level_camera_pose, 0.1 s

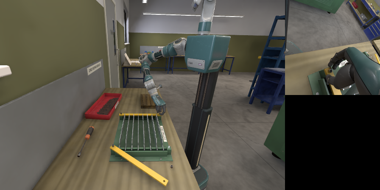R 141 494 865, -2 100 0, 67 2 -74, 21, tips 15 29 124, 23 65 126, 6 65 125, -10 40 66, -21 39 59. Base. Camera 553, 1 38 93, 100 -2 0
R535623466498600500567502426021t500500500i500500500m500500500r500500500l500500500 B500500500

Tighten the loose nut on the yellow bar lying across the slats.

R535623466498600500592502460021m500501500r500500499l500501499
